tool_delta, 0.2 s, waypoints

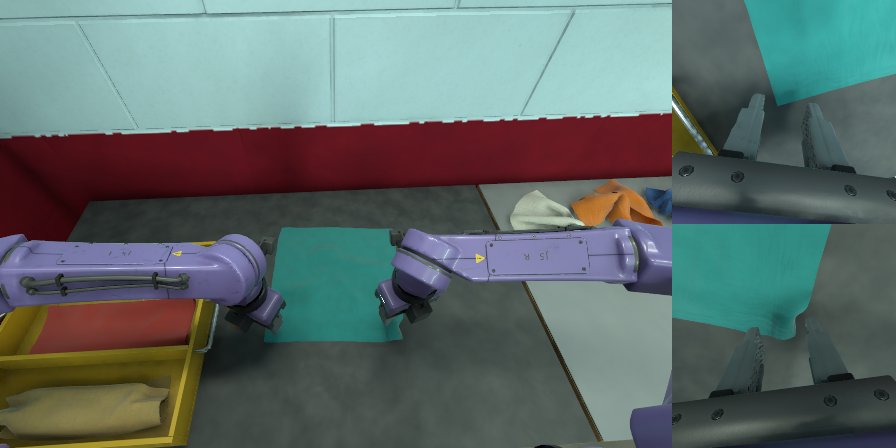R 116 567 237, -3 100 7, 93 0 36, 42. L -133 569 222, 4 100 6, 90 -1 -43, 39. Base. Head -3 52. Camera 643, 0 78 62, 100 0 0

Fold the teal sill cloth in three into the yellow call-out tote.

R519512492499498477500 L524489492502499463503 B500500500 E500500
